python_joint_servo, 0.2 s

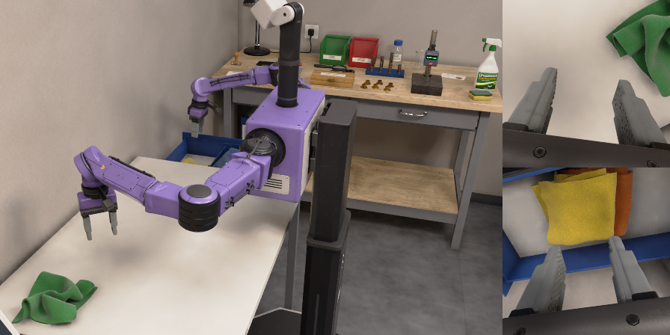R joints 97 70 70 85 -67 -82 39, 548 -463 225, 14 -3 -99, 0 100 -3, 44. L joints 97 86 86 105 -51 -114 7, 445 452 319, 0 0 -100, 76 65 0, 57. Torso joints 744. Base. Camera -303 1505 1159, 26 -85 -46, -95 -30 2
right.servo_j([1.690, 1.216, 1.215, 1.481, -1.165, -1.430, 0.674])
right.gripper.move(0.044)
left.servo_j([1.702, 1.498, 1.502, 1.829, -0.884, -1.994, 0.130])
left.gripper.move(0.057)
torso.move(0.744)
base.move(0.000, 0.000, 0.000)

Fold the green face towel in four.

left.servo_j([1.710, 1.493, 1.488, 1.763, -0.891, -1.988, 0.291])
